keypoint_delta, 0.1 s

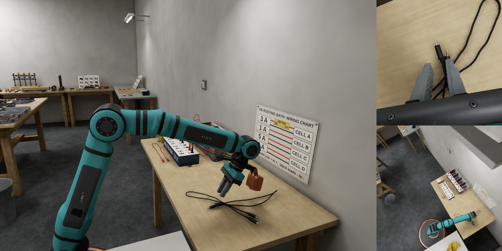R 149 546 849, -45 89 -11, -25 0 97, 21. Camera 619, 0 28 96, 100 -1 0

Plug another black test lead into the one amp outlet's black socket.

R478499498528512502523512501
